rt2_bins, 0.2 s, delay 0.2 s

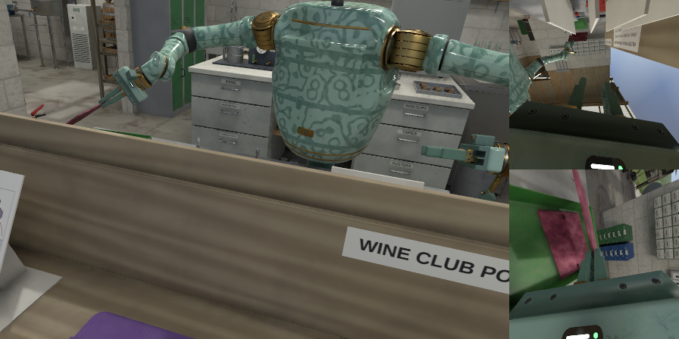R 538 -501 183, 64 -54 -55, 28 -50 82, 3. L 372 413 248, 41 -91 -2, 87 39 30, 30. Base. Camera 1197 553 527, -74 -52 -42, -60 80 7

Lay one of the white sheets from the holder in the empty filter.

0 128 126 128 128 129 127 255 106 142 120 119 152 123 186 128 128 128
